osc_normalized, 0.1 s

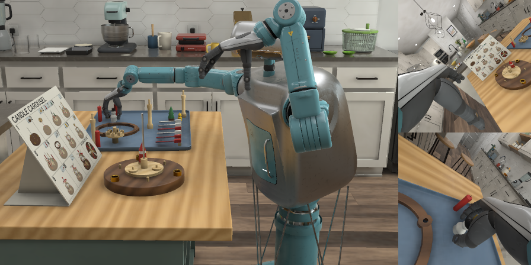R 560 -718 30, 0 0 -100, 65 -76 0, 42, tips 15 19 124, 23 75 125, 6 75 125. L 420 316 381, 23 -11 -97, -87 42 -26, 96, tips 15 12 123, 21 -106 124, 4 -106 125. Base. Camera 875 1480 626, -30 -91 -30, -95 31 0

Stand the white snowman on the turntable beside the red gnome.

[0.000, 0.000, 0.000, 0.000, 0.000, 0.000, 0.34, 0.000, 0.008, 0.000, 0.000, -0.008, 0.000, 0.000, -0.008, 0.000, 0.000, 0.000, 0.000, 0.000, 0.000, 0.000, -1.00, 0.000, 0.000, 0.000, 0.000, 0.000, 0.000, 0.000, 0.000, 0.000, 0.000, 0.000, 0.000]
